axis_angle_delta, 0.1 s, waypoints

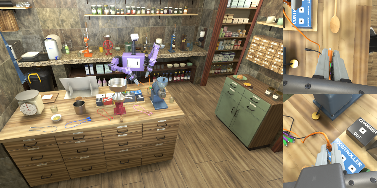R 643 79 170, 23 63 -74, 94 -35 0, 11. L 522 188 224, 3 -35 -94, -100 -8 0, 11. Base. Camera 2428 117 1128, -85 0 -53, 0 100 1

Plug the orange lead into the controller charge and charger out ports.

right position: 0.1 0.2 -0.9; gripper: 0.0
left position: 0.0 -0.1 0.0; rotation: 0.21 0.01 0.98 0.5; gripper: 0.0
base: 0.0 0.0 0.0
